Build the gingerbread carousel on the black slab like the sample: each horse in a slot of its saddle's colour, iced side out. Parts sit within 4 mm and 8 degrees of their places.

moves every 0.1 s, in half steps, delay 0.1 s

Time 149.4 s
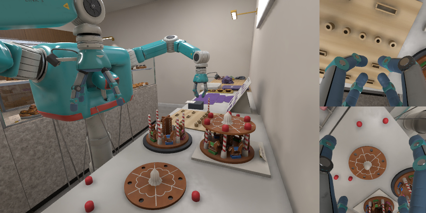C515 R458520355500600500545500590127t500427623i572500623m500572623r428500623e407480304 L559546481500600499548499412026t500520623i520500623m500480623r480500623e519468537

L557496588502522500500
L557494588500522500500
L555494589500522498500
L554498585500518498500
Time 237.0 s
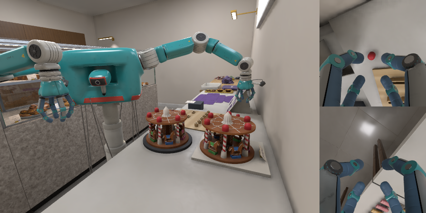C515 R411539381499600500578501438040t500473623i527500623m500526623r473500623e343497402 L627557485516597515500516401039t500526623i527500623m500473623r473500623e560472505

L498518511
L495538524
L494554532
L493562536
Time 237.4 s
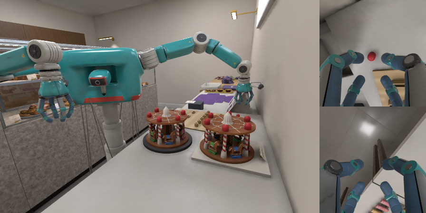C515 R411539381499600500578501438040t500473623i527500623m500526623r473500623e343497402 L626563488516597516500516401039t500526623i527500623m500473623r473500623e560472504

L491566537e511520465
L493566536e510530471
L496560531e510536478
L501552522e508538480
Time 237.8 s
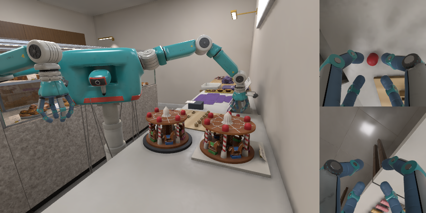C515 R411539381499600500578501438040t500473623i527500623m500526623r473500623e343497402 L625578495516597515500516401039t500526623i527500623m500473623r473500623e562476497

L503540514e507536484
L504528509e505530493
L501514506
hold
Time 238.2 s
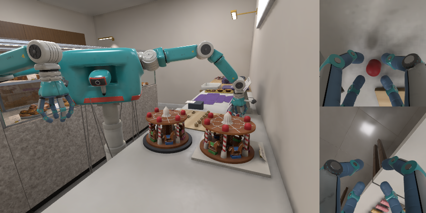C515 R411539381499600500578501438040t500473623i527500623m500526623r473500623e343497402 L625586497516598515500516401039t500526623i527500623m500473623r473500623e564484494

hold
hold
Lt500496500i495500500m500504500r503500500
Lt500495500m500505500r504500500
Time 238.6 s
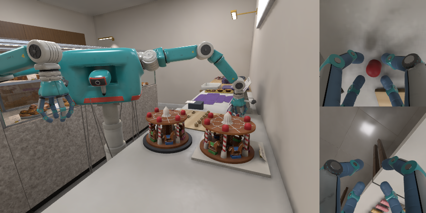C515 R411539381499600500578501438040t500473623i527500623m500526623r473500623e343497402 L625586497516598515500516401039t500526623i527500623m500473623r473500623e564484494

Lt500495500i495500500
Lt500495500i494500500m500505500r504500500
Lt500495500i494500500m500505500r504500500
Lt500495500i494500500m500505500r504500500
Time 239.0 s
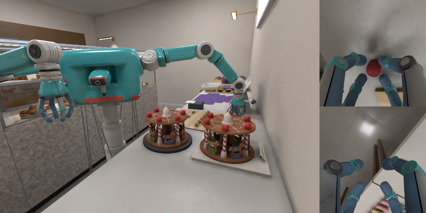C515 R411539381499600500578501438040t500473623i527500623m500526623r473500623e343497402 L625586497516598515500516401028t500520623i521500623m500479623r477500623e564484494

Lt500495500i494500500m500505500r504500500
Lt500495500i494500500m500505500r504500500
Lt500495500i494500500m500505500r504500501
Lt500500499i498500499m500500499r505500500
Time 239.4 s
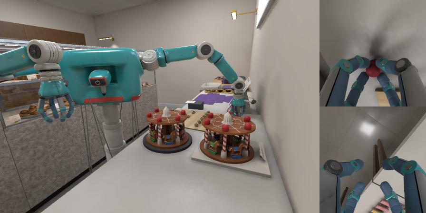C515 R411539381499600500578501438040t500473623i527500623m500526623r473500623e343497402 L625586497516598515500516401019t500515624i515500624m500482624r481500623e564484494

Lt500496498i494500497m500506497r504500498
Lt500492496i489500494m500511494r509500495
L500496500t500489495i485500492m500515493r513500493
L498482498
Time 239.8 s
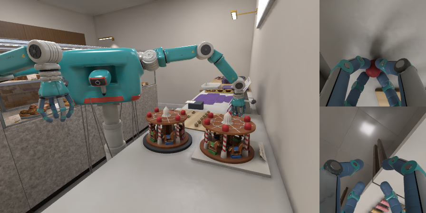C515 R411539381499600500578501438040t500473623i527500623m500526623r473500623e343497402 L625586497516598515500516401018t500514623i514500623m500483623r482500623e564484494

L493462495t500491495
L490440490i487500493
L485426485
L469422480
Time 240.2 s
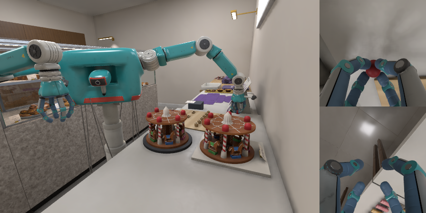C515 R411539381499600500578501438040t500473623i527500623m500526623r473500623e343497402 L623577496516597515500516401017t500514623i513500623m500483623r482500623e562478498

L448428474500498500500
L424446467500492500500
L406464462500484500500
L400472459498478502500
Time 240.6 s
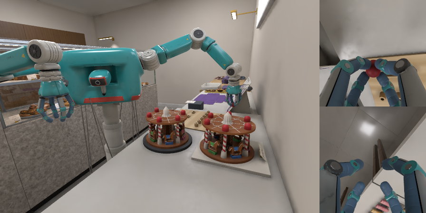C515 R411539381499600500578501438040t500473623i527500623m500526623r473500623e343497402 L611564489516597516504515401017t500514623i513500623m500483623r482500623e557465510

L397474458498474502500
L395476458498472502500
L396476460498470500500
L396476460498470500500
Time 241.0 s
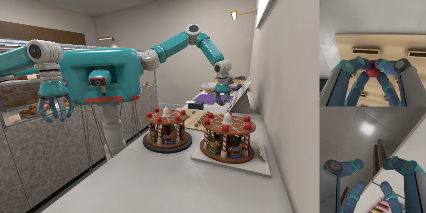C515 R411539381499600500578501438040t500473623i527500623m500526623r473500623e343497402 L588559480512598517522514404017t500514623i513500623m500483623r482500623e552458516

L396474460498470502500
L396474460500470502500
L398476460500470500500
L398476460500472500500
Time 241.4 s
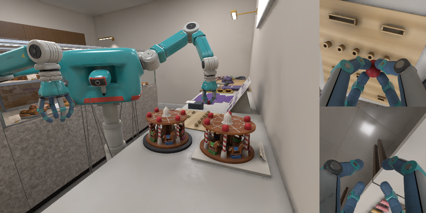C515 R411539381499600500578501438040t500473623i527500623m500526623r473500623e343497402 L566554472508598519543514411017t500514623i513500623m500483623r482500623e550455517

L398476460500472502500
L398474460500470502500r513499493
L398476460500470500500
L398476460500470500500
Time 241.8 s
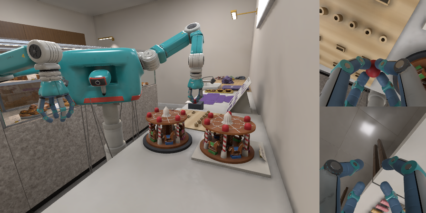C515 R411539381499600500578501438040t500473623i527500623m500526623r473500623e343497402 L544549463504598520560514421017t500514623i513500623m500483623r483500623e552457514

L398476460502472500500
L400476459502476500500
L404480462502480500500
L425490471500488500500
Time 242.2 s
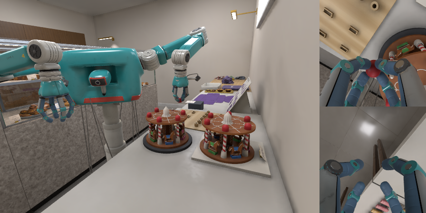C515 R411539381499600500578501438040t500473623i527500623m500526623r473500623e343497402 L522544454500598521574514434017t500514623i513500623m500483623r483500622e558464502

L447502480
L474504491
L491500498500498502500
hold
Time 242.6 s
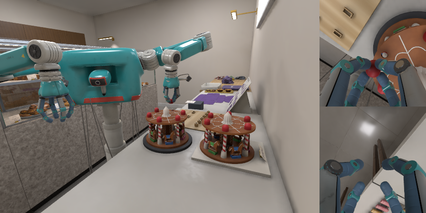C515 R411539381499600500578501438040t500473623i527500623m500526623r473500623e343497402 L512544450500598521576514437017t500514623i513500623m500483623r483500622e561472489

hold
hold
hold
hold
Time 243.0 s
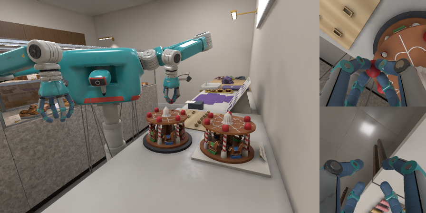C515 R411539381499600500578501438040t500473623i527500623m500526623r473500623e343497402 L512544450499598521577515437017t500514623i513500623m500483623r483500622e561472489

L501498504
hold
hold
hold
